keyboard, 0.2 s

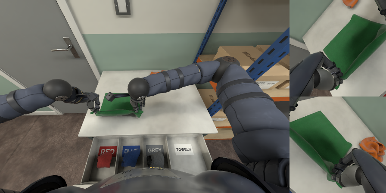R -47 453 268, 6 97 -24, -22 25 94, 0, tips 16 38 125, 22 53 126, 6 51 126, -12 47 121, -28 49 109. L -260 453 262, -4 97 -25, -17 -25 -95, 0, tips 12 -39 125, 20 -52 126, 5 -52 126, -13 -47 121, -27 -49 110. Base. Head -5 52. Camera 1356, 0 79 62, 100 0 0

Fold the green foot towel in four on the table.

R> a1 r9 w15 k1 l1 L> r9 w15 k1 q1
